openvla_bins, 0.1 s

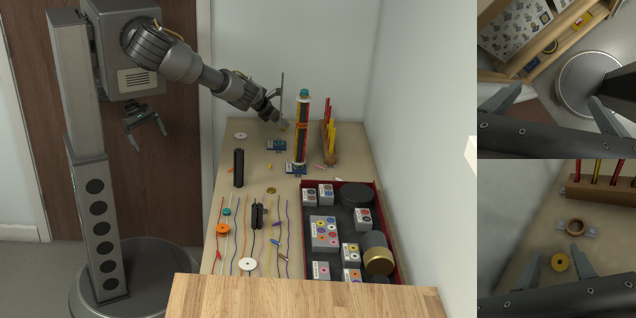R 182 -153 2146, 64 43 64, 44 48 -76, 46. L -336 -71 2003, 41 86 31, -80 50 -34, 110. Base. Camera 1814, 1 -85 -53

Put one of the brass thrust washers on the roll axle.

128 131 130 128 128 128 106 128 128 128 128 128 128 255 128 128 128
